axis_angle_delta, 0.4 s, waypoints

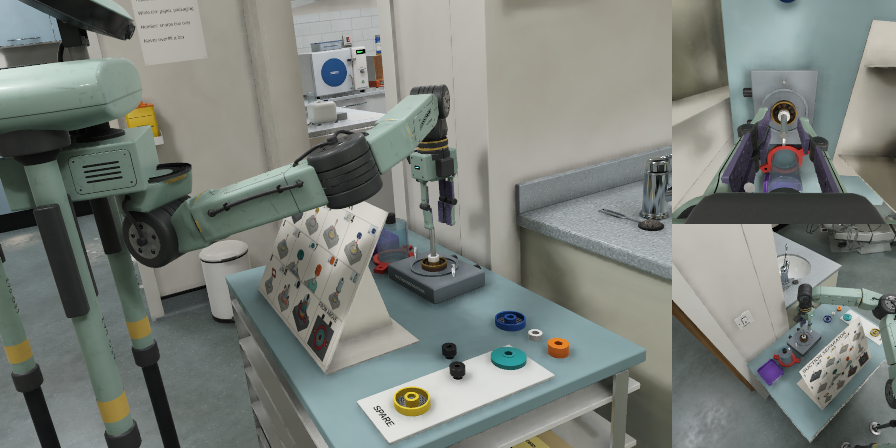R 768 95 163, 1 0 -100, -96 -29 0, 35. Base. Camera 382 -971 547, 14 94 -32, 97 -19 -12

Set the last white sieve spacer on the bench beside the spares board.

position: -0.6 2.3 0.2; rotation: 0.94 0.33 0.10 0.3
base: 0.0 0.0 0.0
